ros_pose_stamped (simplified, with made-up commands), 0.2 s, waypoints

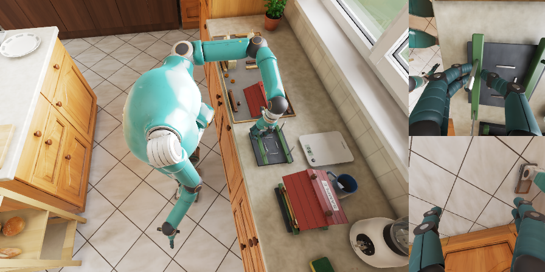R 2 -435 414, 1 0 -100, 0 100 0, 126, tips 0 -75 146, 12 74 147, -12 74 147. L 417 -29 958, -10 -2 -99, 97 21 -11, 12, tips 0 14 144, 12 -15 146, -12 -15 146. Base. Camera 201 -575 1866, -4 50 -86, 100 8 0
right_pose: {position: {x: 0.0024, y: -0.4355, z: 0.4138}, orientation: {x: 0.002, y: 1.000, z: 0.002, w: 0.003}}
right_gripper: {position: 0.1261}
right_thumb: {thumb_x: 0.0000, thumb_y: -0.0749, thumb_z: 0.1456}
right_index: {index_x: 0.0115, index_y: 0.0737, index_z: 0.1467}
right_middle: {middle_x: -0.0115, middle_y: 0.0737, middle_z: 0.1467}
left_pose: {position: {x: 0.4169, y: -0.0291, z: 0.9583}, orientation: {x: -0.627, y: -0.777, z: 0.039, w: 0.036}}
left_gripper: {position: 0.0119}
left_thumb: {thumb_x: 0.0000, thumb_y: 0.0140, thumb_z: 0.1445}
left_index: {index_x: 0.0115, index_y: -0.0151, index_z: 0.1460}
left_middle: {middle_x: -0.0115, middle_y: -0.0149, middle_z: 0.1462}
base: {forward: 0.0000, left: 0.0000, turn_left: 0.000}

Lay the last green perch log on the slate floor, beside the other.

right_pose: {position: {x: 0.0025, y: -0.4355, z: 0.4138}, orientation: {x: 0.000, y: 1.000, z: 0.000, w: 0.000}}
right_index: {index_x: 0.0115, index_y: 0.0736, index_z: 0.1468}
right_middle: {middle_x: -0.0115, middle_y: 0.0736, middle_z: 0.1468}
left_pose: {position: {x: 0.4167, y: -0.0292, z: 0.9367}, orientation: {x: -0.625, y: -0.779, z: 0.034, w: 0.029}}
left_gripper: {position: 0.0004}
left_thumb: {thumb_x: 0.0000, thumb_y: -0.0080, thumb_z: 0.1345}
left_index: {index_x: 0.0115, index_y: 0.0039, index_z: 0.1370}
left_middle: {middle_x: -0.0115, middle_y: 0.0051, middle_z: 0.1372}
base: {forward: 0.0002, left: -0.0003, turn_left: 0.000}
